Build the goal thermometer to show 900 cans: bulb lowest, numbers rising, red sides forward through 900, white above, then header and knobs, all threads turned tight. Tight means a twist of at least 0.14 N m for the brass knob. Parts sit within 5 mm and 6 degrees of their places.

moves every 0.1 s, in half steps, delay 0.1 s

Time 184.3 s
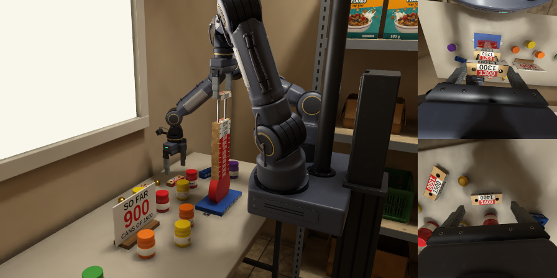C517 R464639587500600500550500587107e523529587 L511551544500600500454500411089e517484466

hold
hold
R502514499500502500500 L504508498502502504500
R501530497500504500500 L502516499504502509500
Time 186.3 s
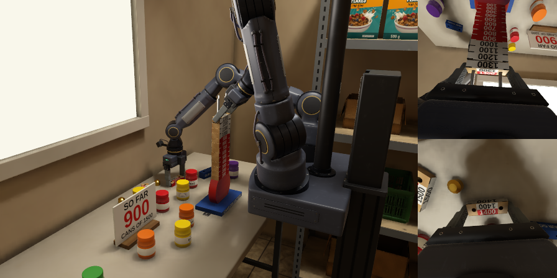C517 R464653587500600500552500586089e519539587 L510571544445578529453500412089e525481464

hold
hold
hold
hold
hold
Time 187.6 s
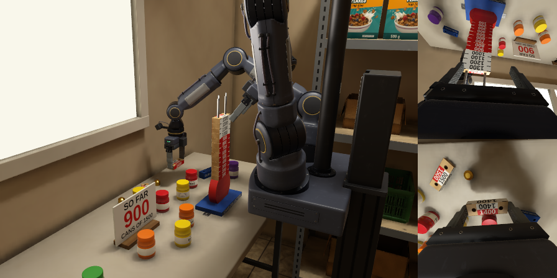C517 R466627585499600500531500595089e528520588 L524566526445582517472501404107e531481452

R516408486499424498500 L504526437496422482500
R518410485502422499500 L499526445498422481500
R521414484502422499500 L496526451502422481500
R522414481500422500500 L491526456505424482500
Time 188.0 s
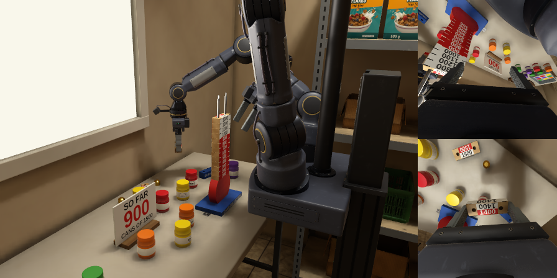C517 R469610583499600501482499598089e535513590 L524571515453588490521500402107e530481456

R524416480499422498500 L485528463508424483500
R525416478500422500500 L479528472510424484500
R526416475500422500500 L474526477511424486500
R528418474500424500500e536478512 L473524484513426490500
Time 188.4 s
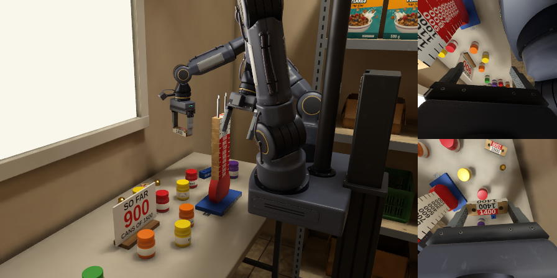C517 R474592578499600500431499572089e544505592 L520577508475594475571500429107e528481456

R530418473500422500500 L469522490516426493500
R532418474500422500500 L467522495516424493500
R532420470501422497500 L463520497518426496500
R534422469502422499500 L462520499519426498500
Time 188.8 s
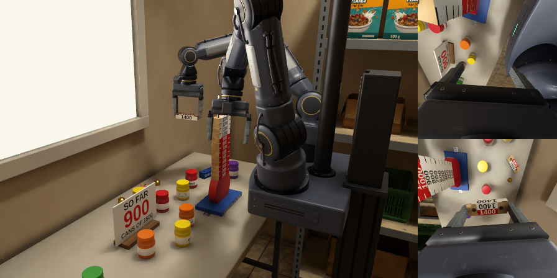C517 R480575573499600500403499524089e552500594 L513582506495597478597500478107e527482454

R534424469500422500500 L461520502518426501500
R538424467500422500500 L460518505517424503500
R539426465499422498500 L459518506518424505500
R542428461499422498500 L457516506517424508500
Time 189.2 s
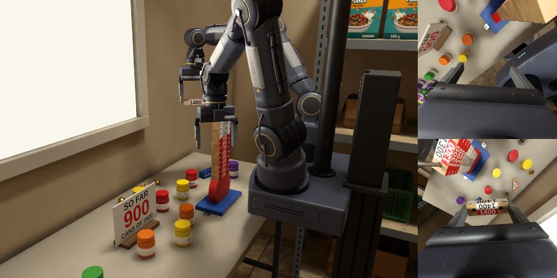C517 R487559566499600501406500467089e559495594 L505586507503599490595500533107e526483453

R545432460500422500500 L457516506513426509500
R550434455500424500500 L457516506508426507500
R557436448500436500500 L458516504504424505500
R565440440500448500500 L456516505501422502500
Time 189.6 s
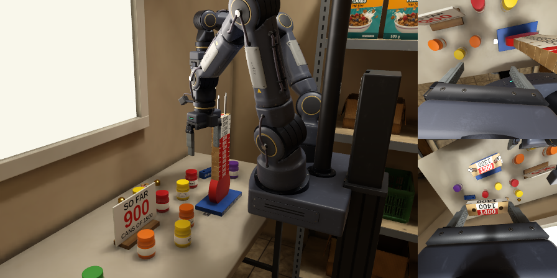C517 R497545557500600500438500422089e565492593 L495590508501600500563500578107e524483454

R566456442500470500500 L456516505501424502500
R558470449499488498500 L457516506501422502500
R541484464499498498500 L457514506500422500500
R525494478 L455514507500422500500
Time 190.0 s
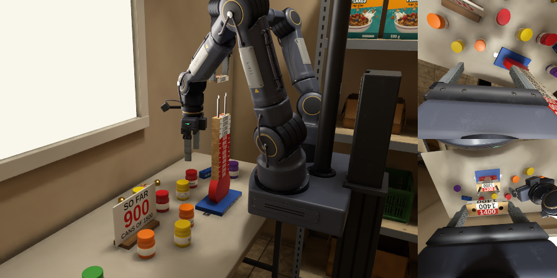C517 R509536546500600500454500411089e572488590 L485594509500600500510500599107e519484459

R513498490 L455514507500422500500
L458514508501422502500
L458514508501424502500
L453516508500424500500
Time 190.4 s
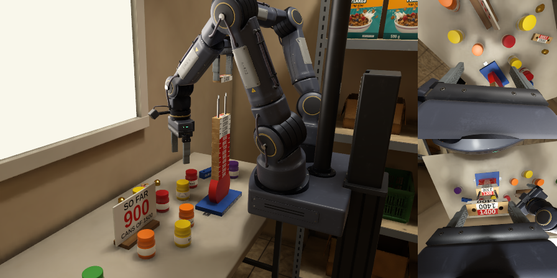C517 R511536544500600500454500411089e574488589 L475597511500600500455500589107e514485467

L446518511500428500500
R502500499 L442518513500436500500
L451514509501458502500
L468510506501480502500
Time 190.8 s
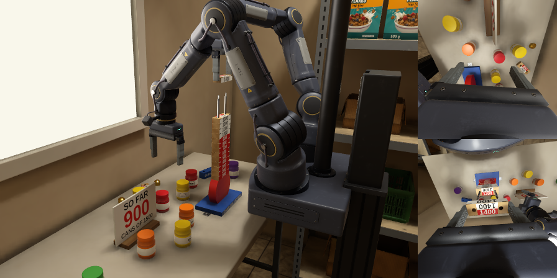C517 R511536544500600500454500411089e574488589 L464601514501600500418501557107e508489476

L482504504
L488502503500498500500
hold
L500500500
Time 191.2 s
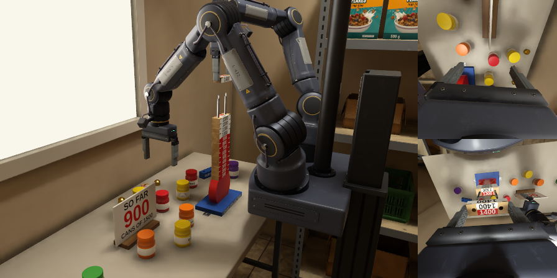C517 R511536544500600500454500411089e574488589 L459602515500600500415500552107e505491479

hold
hold
R502516499
R502534499
R503544501
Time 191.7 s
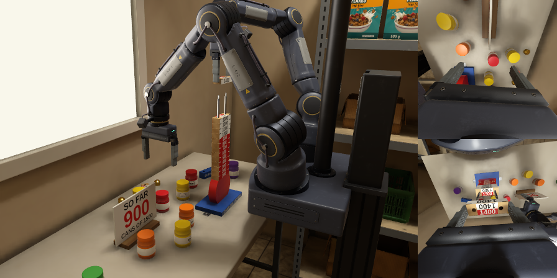C517 R511539544500600500454500411089e574488589 L459602515500600500415500552107e505491479

R503542501
R503538501
R502532499
R502526499
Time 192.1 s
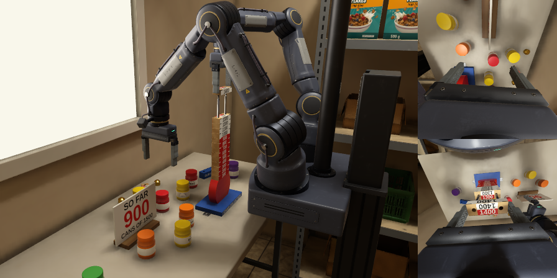C517 R511547544500600500454500411089e574488590 L459602515500600500415500552107e505491479

R502520499
R502512499
R503508501
hold
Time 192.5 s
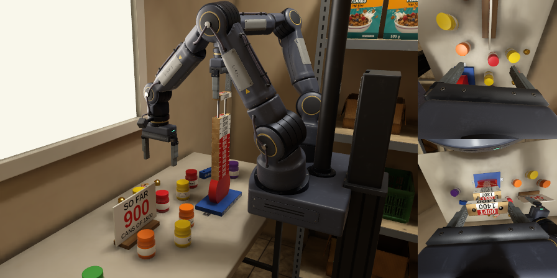C517 R511551544500600500454500411089e573488591 L459602515500600500415500552107e505491479

R502500499
hold
hold
R502506499
R502514499
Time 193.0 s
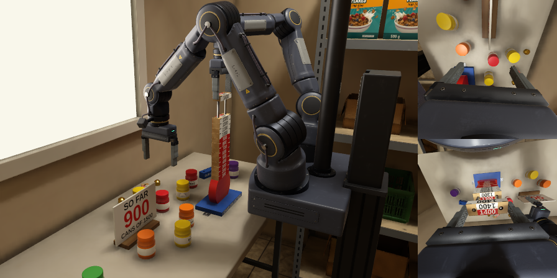C517 R511552544500600500454500411089e573489591 L459602515500600500415500552107e505491479

R503524501
R504532500
R504538498
R502540499
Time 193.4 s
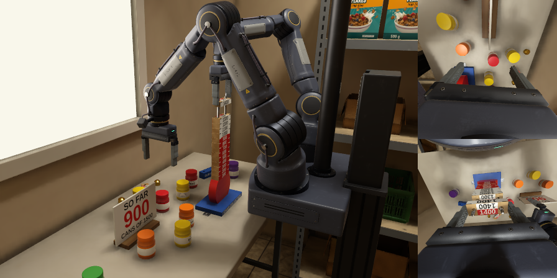C517 R511558544500600500454500411089e572489592 L459602515500600500415500552107e505491479

R502538499
R502532499
R502524499
R503518501500500500518
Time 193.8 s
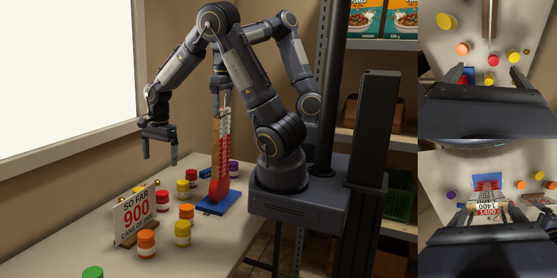C517 R511566544500600500454500411089e570490592 L459602515500600500415500552107e505491479

hold
hold
R502502499
hold
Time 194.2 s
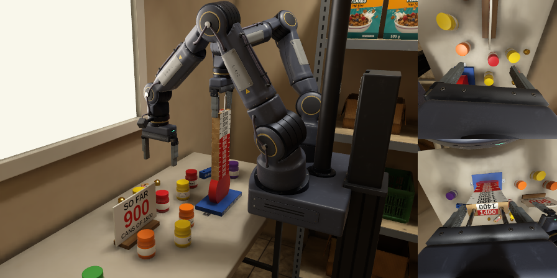C517 R511567544500600500454500411106e569490592 L459602515500600500415500552107e505491479

R502498499
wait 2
R511492495 L498502510
R525484491e514496502 L492506521
R543476489 L484512538500502500500
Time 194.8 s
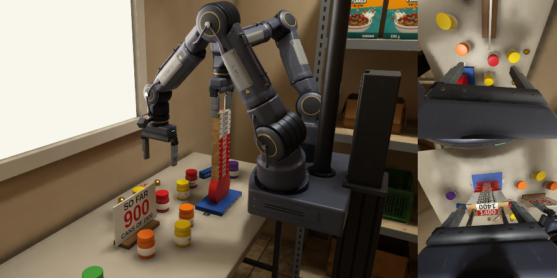C517 R512566543500600500454500411107e571490593 L459603516500600500415500552107e504492481

R561470494 L477518552500508500500
R579470515500506500500 L470526570500522500500
R592476542500516500500 L464534585501536502500
R587490570500540500500 L458542596501546502500
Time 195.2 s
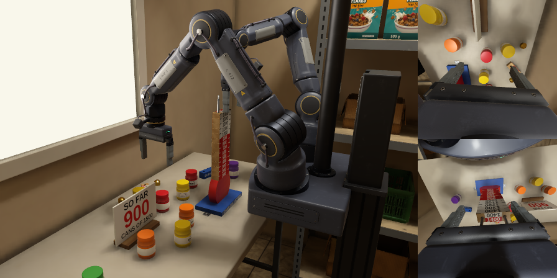C517 R523561543500600500452500412107e582487592 L454606526501600500419501558107e499496488

R571506589500560500500 L457548599500550500500
R554520599499570498500 L456554597500552500500
R542528602499572498500 L457562594501552502500
R528540601500574500500 L460570586501548502500
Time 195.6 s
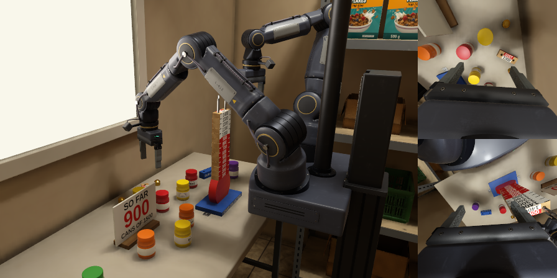C517 R538562561500600500423500436107e611483580 L445617547501600499444501583107e489512502

R515552596502574499500 L467572572501540502500
R497566589502574499500 L476572553503526501500
R478578578502574499500 L483564534
R462586561502574499500 L491548515501502502500
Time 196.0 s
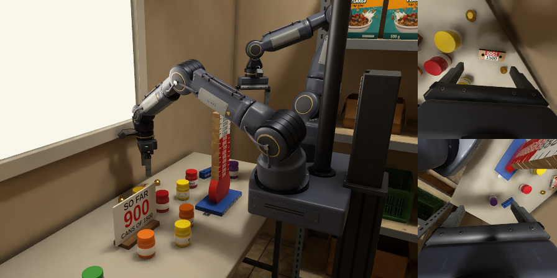C517 R541573581500600499401500485107e613483578 L438632562501600500470500595107e483533513

R452588544502572499500 L498532505
R447582528503564501500 L500514500
R445574518501554502500
R451560509501534502500
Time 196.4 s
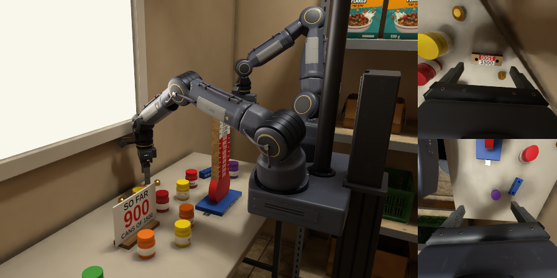C517 R532591592501600500407501536107e596487595 L436640565500600500471500596107e482540515

R462546504501518502500
R476526500
R488512499501502502500
R495504498
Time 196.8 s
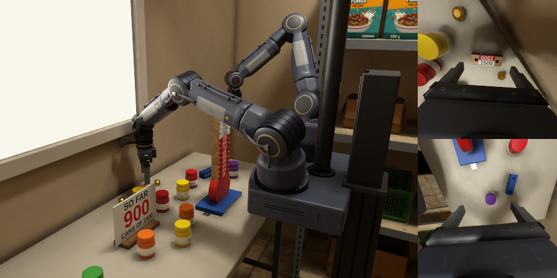C517 R524602594500600500415500552107e584493603 L436640565500600500471500596107e482540515

hold
hold
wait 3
R500498496 L500498496
hold
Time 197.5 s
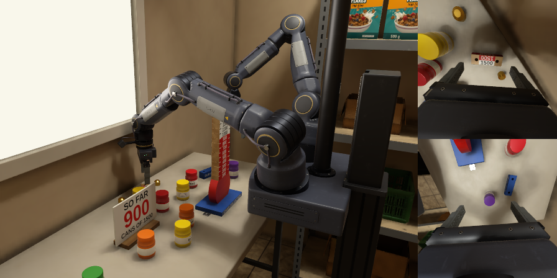C517 R523602594499600500415500552107e583493603 L436639565500600500470500596107e482540515

hold
hold
L501514497
L501532497500502500500
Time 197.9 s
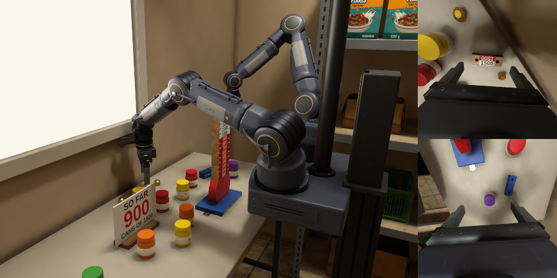C517 R523602594499600500415500552107e583493603 L436640565500600500470500596107e482539515

L501548497
L502554499
L502546499
L502532499
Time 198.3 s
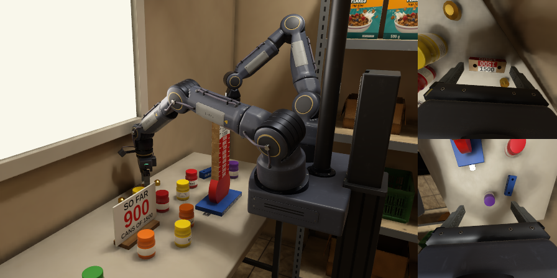C517 R523602594499600500415500552107e583493603 L436650564500600500471500596107e481546517

L501516497
hold
hold
L502498499500500500477
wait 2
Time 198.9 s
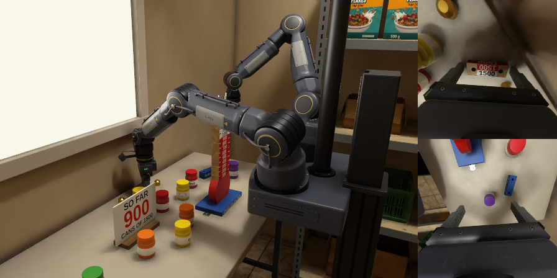C517 R523602594499600500415500552107e583493603 L436653564500600500471500596107e480550517

hold
hold
L501498497
hold
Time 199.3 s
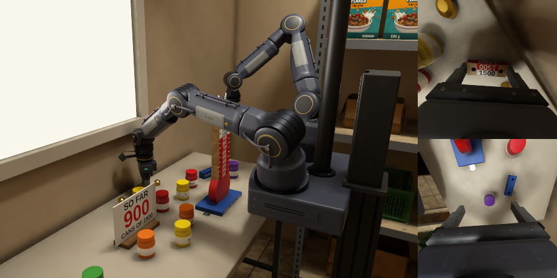C517 R523602594499600500415500552107e583493603 L436653564500600500471500596089e480550517

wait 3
R493506503 L502486499
R481514511502502499500 L502472499
R469522519502516499500 L504450498
R463528521500532500500 L506432495
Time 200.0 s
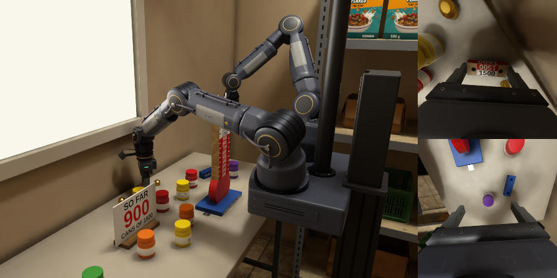C517 R521604595500600500415500553107e580494605 L436651565500600500471500596089e481548517

R464528518500550500500 L511402495500504500500
R470526516500564500500 L519386494500508500500
R474524514501572502500 L529372491500516500500
R476524515501572502500e465518505 L536370488499522498500
